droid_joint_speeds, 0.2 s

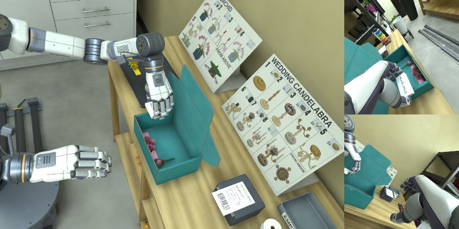R joints 99 55 -88 120 38 -38 62, 597 -90 1079, 55 34 -77, 65 41 64, 74, tips 15 2 125, 21 91 126, 4 91 126, -13 92 122, -27 92 108. L joints 59 36 -26 84 69 -94 -21, 629 250 954, -1 0 -100, -67 74 1, 60, tips 15 -10 124, 21 -85 125, 4 -85 125, -13 -80 122, -28 -81 109. Torso joints 594. Base. Camera 823 -368 1718, -12 62 -77, 94 33 11

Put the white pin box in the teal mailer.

[0.00, 0.00, 0.00, 0.00, 0.00, 0.00, 0.00, 0.22, 0.000, 0.000, 0.000, 0.000, 0.000, 0.000, 0.000, 0.000, 0.000, 0.000, 0.000, 0.000, 0.000, 0.000, 0.000, 0.36, -0.46, -0.25, -0.74, -0.23, 0.20, -0.24, 0.53, 0.000, 0.000, 0.000, 0.000, 0.000, 0.000, 0.000, 0.000, 0.000, 0.000, 0.000, 0.000, 0.000, 0.000, 0.000, 0.000, 0.000, 0.000, 0.00]
